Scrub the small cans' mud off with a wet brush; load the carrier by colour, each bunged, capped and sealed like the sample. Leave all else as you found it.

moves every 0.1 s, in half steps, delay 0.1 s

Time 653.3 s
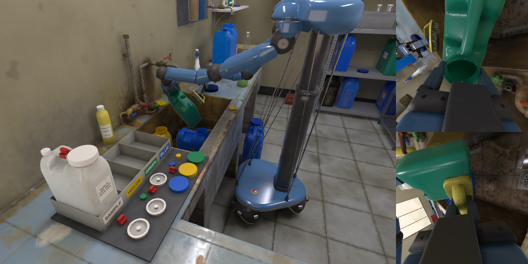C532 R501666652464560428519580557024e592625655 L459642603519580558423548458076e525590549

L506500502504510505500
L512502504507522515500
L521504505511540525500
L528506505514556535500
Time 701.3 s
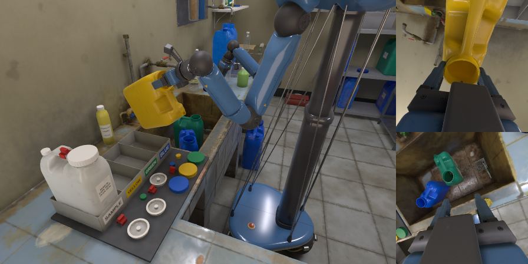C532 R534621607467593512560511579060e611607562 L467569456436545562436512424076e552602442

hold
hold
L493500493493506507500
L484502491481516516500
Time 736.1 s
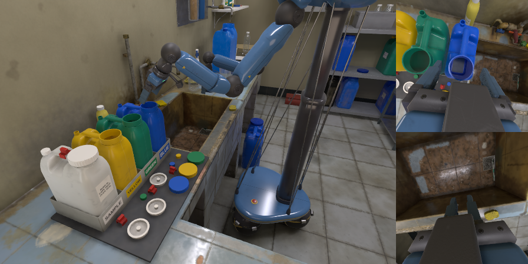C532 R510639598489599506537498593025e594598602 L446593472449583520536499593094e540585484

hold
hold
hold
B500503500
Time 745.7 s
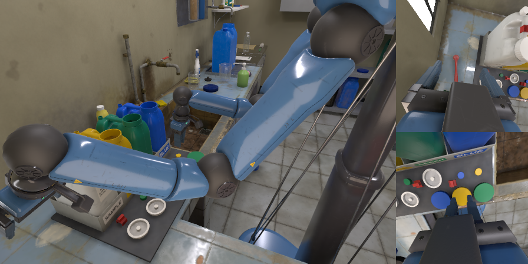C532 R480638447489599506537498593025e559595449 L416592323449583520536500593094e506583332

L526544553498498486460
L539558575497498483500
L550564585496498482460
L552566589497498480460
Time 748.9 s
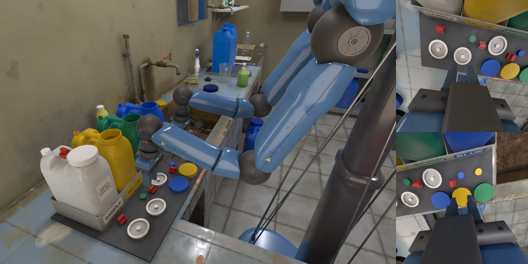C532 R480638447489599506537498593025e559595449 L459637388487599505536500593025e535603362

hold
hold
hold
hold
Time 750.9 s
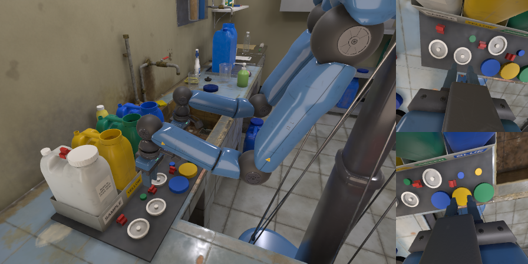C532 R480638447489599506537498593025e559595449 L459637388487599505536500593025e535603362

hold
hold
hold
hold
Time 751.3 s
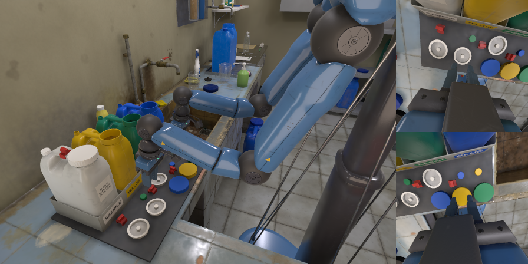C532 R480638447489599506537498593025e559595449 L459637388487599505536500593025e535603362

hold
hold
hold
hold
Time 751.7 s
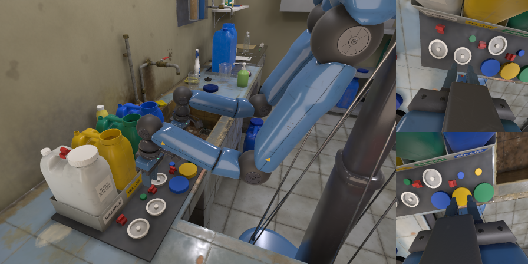C532 R480638447489599506537498593025e559595449 L459637388487599505536500593025e535603362

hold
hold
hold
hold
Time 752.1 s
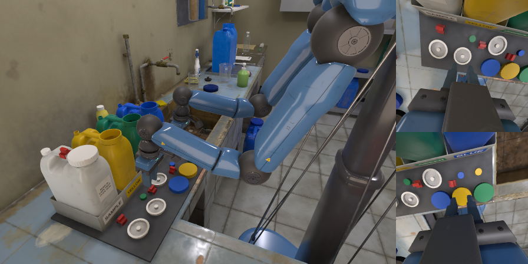C532 R480638447489599506537498593025e559595449 L459637388487599505536500593025e535603362

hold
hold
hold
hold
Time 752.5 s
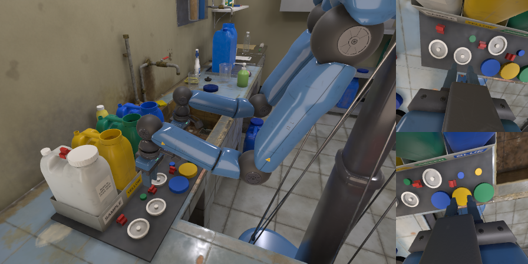C532 R480638447489599506537498593025e559595449 L459637388487599505536500593025e535603362

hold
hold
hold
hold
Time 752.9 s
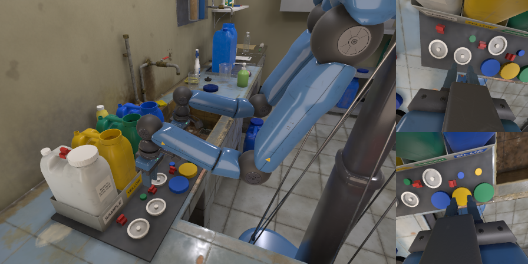C532 R480638447489599506537498593025e559595449 L459637388487599505536500593025e535603362

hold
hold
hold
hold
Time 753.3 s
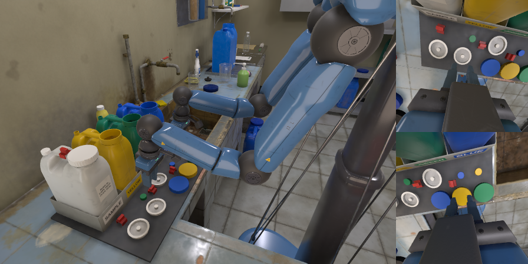C532 R480638447489599506537498593025e559595449 L459637388487599505536500593025e535603362

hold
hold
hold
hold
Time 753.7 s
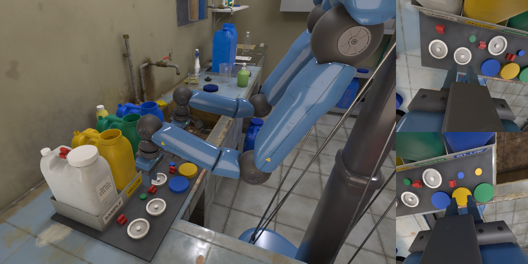C532 R480638447489599506537498593025e559595449 L459637388487599505536500593025e535603362

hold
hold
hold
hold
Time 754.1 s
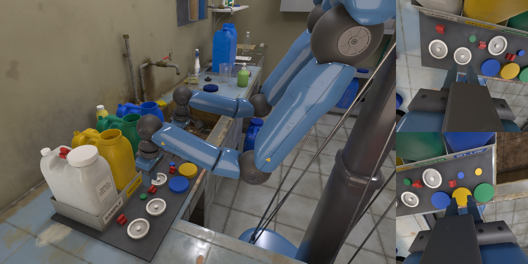C532 R480638447489599506537498593025e559595449 L459637388487599505536500593025e535603362

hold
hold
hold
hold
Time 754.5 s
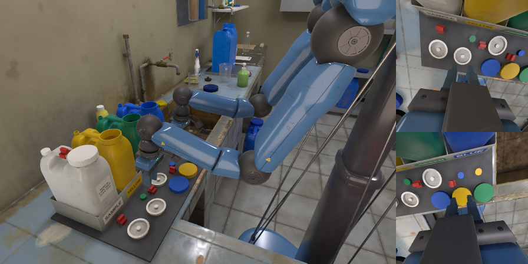C532 R480638447489599506537498593025e559595449 L459637388487599505536500593025e535603362

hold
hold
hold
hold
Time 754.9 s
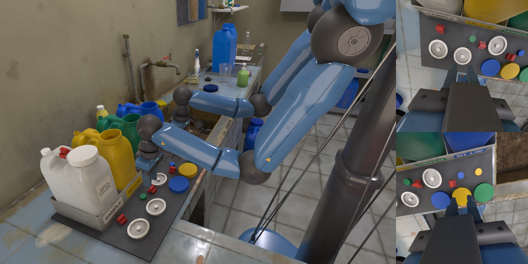C532 R480638447489599506537498593025e559595449 L459637388487599505536500593025e535603362

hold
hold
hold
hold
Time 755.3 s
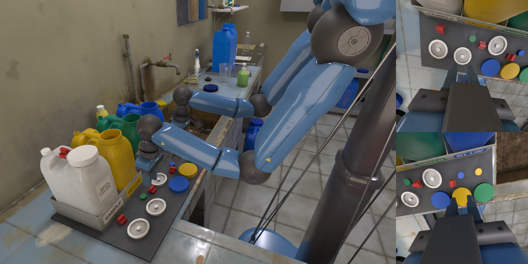C532 R480638447489599506537498593025e559595449 L459637388487599505536500593025e535603362

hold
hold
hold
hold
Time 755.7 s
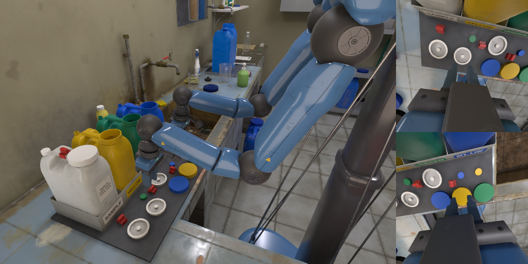C532 R480638447489599506537498593025e559595449 L459637388487599505536500593025e535603362

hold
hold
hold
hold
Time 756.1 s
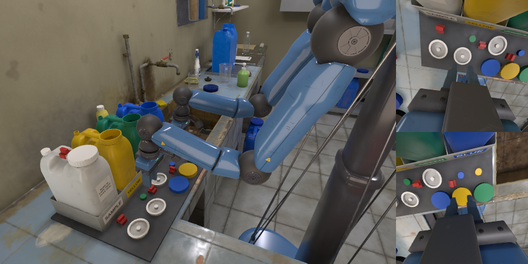C532 R480638447489599506537498593025e559595449 L459637388487599505536500593025e535603362

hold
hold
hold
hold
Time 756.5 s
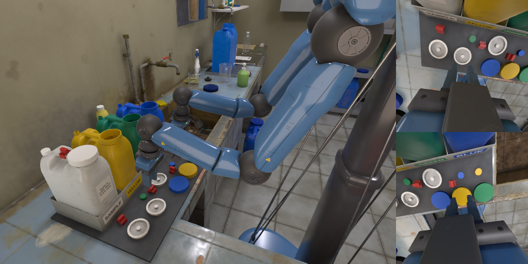C532 R480638447489599506537498593025e559595449 L459637388487599505536500593025e535603362

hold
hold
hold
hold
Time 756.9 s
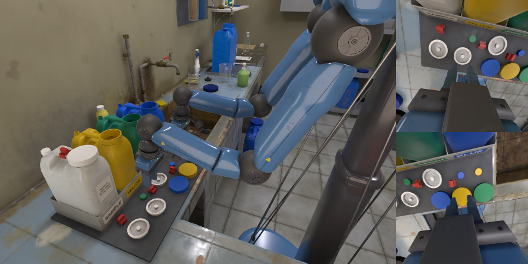C532 R480638447489599506537498593025e559595449 L459637388487599505536500593025e535603362

R492504504 L493506503
R491504526498504499500 L494514515498502499500
R491504550498508499500 L492524536500504500500
R490504565498510499500 L489540566500504503500
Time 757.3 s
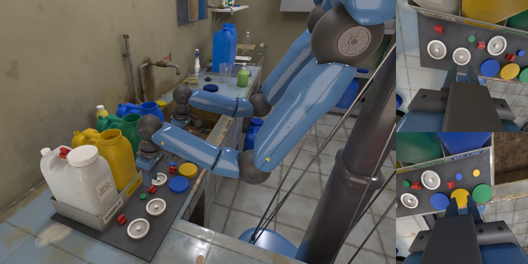C532 R480637451489599506539499592025e559595450 L459638391487599505537500593025e535603362

R491504560498510499500 L487554589500506503500
R492504536 L486562601502506504500
R492504511 L487566604502506504500
L488570595502506504500
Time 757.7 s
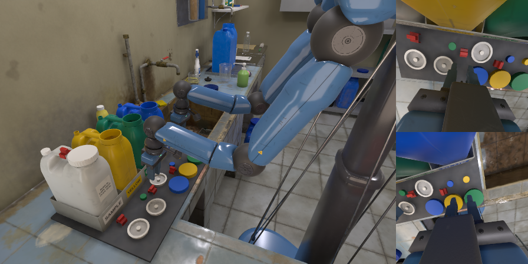C532 R479637462490599505544500590025e558595454 L457649411485599506541500591025e533601368

R494506498 L490572582504504505500
L492560559
L493542534502502504500
L494524515
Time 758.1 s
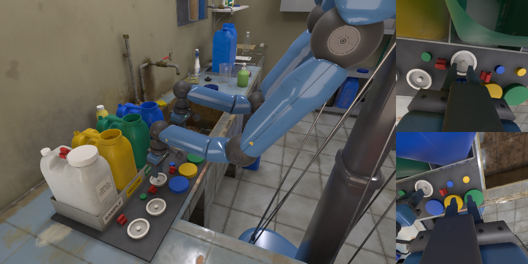C532 R479637461490599506544499590025e558595454 L456662426482598508543500590025e529598375

L495512504
hold
hold
L496506499
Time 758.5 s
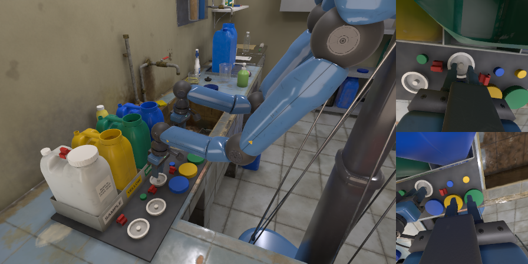C532 R479637462490599506544499590025e558595454 L456664427481598509544500590025e529598376

hold
R493506500
R488508499
R488510499 L496506499
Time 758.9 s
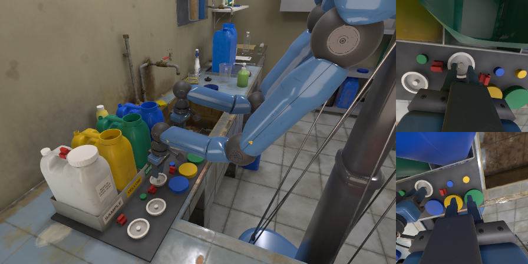C532 R479637462490599506544499590025e558595454 L456664427481598509544500590025e529598376

hold
hold
hold
hold
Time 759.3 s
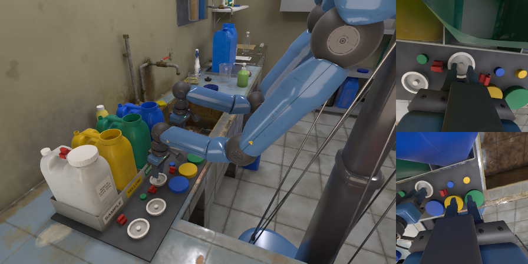C532 R478638461490599506544499590025e557595454 L456664427481598509544500590025e529598376

hold
hold
hold
hold
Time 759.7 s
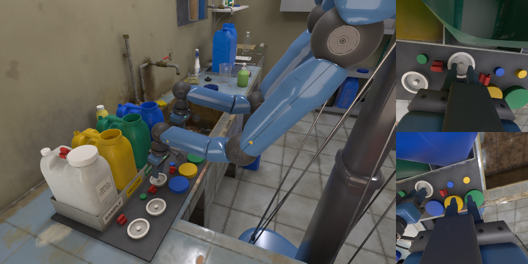C532 R478638462490599506544499590025e557595454 L456664427481598509544500590025e529598376

hold
hold
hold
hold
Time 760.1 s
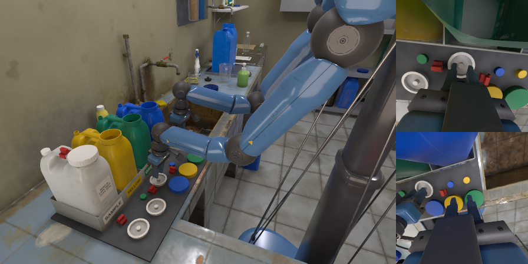C532 R478638461490599506544499590025e557595454 L456664427481598509544500590025e529598376

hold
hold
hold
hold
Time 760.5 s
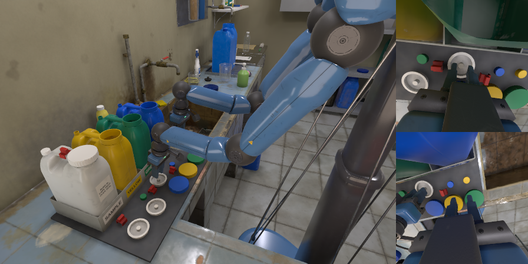C532 R478638461490599506544499590025e557595454 L456664427481598509544500590025e529598376

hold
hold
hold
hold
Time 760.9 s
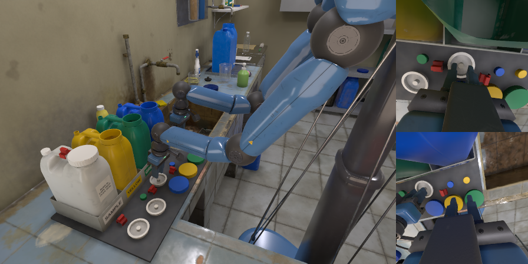C532 R478638461490599506544499590025e557595454 L456664427481598509544500590025e529598376

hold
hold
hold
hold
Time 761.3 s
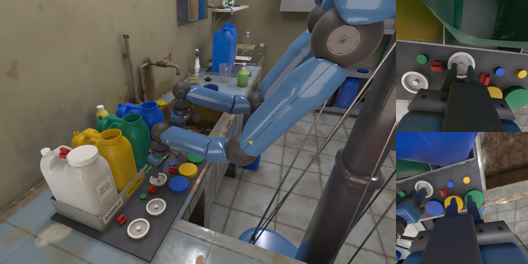C532 R478638461490599506544499590025e557595454 L456664427481598509544500590025e529598376

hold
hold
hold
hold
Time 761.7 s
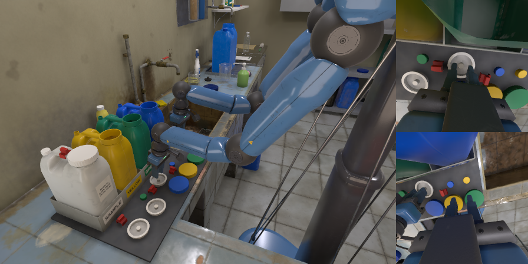C532 R478638461490599506544499590025e557595454 L456664427481598509544500590025e529598376

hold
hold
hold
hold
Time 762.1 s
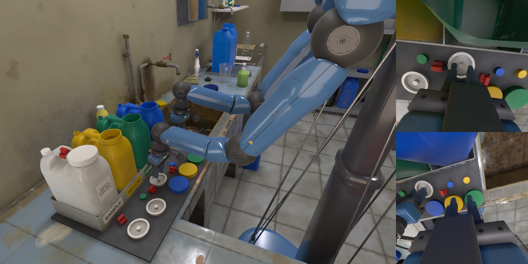C532 R478638461490599506544499590025e557595454 L456664427481598509544500590025e529598376

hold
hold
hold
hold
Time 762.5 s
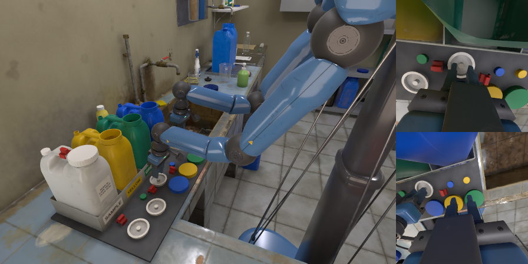C532 R478638461490599506544499590025e557595454 L456664427481598509544500590025e529598376

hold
R493504513496502505500 L494518501
R496504526491504513500 L494530501
R499502546486504522500 L493538503
